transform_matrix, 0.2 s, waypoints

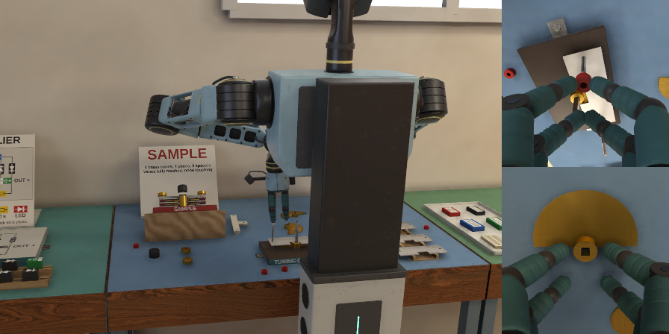R 589 -173 19, 3 8 -100, -95 30 0, 29, tips 19 -22 131, 19 23 131, -19 23 131, -19 -23 131. L 264 75 109, -2 -9 -100, 97 -26 0, 10, tips 18 11 130, 19 -15 131, -19 -6 129, -19 6 129. Base. Camera -1211 458 666, 95 -19 -26, -19 -98 2
right matrix: -0.300 -0.954 0.027 0.589 -0.950 0.301 0.079 -0.173 -0.083 -0.002 -0.997 0.019; gripper: 0.029; thumb: 0.019 -0.022 0.131; index: 0.019 0.023 0.131; middle: -0.019 0.023 0.131; ring: -0.019 -0.023 0.131
left matrix: 0.255 0.967 -0.022 0.264 0.963 -0.256 -0.087 0.075 -0.089 0.001 -0.996 0.109; gripper: 0.010; thumb: 0.018 0.011 0.130; index: 0.019 -0.015 0.131; middle: -0.019 -0.006 0.129; ring: -0.019 0.006 0.129
base: 0.000 0.000 0.000

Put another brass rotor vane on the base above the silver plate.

right matrix: -0.300 -0.954 0.026 0.589 -0.950 0.301 0.080 -0.173 -0.085 -0.001 -0.996 0.018; gripper: 0.007; thumb: 0.019 -0.010 0.131; index: 0.019 0.012 0.131; middle: -0.019 0.011 0.131; ring: -0.019 -0.011 0.131
left matrix: 0.254 0.967 -0.022 0.264 0.963 -0.255 -0.087 0.075 -0.090 0.001 -0.996 0.104; gripper: 0.000; thumb: 0.019 0.004 0.128; index: 0.019 -0.002 0.126; middle: -0.019 0.001 0.125; ring: -0.019 -0.001 0.126
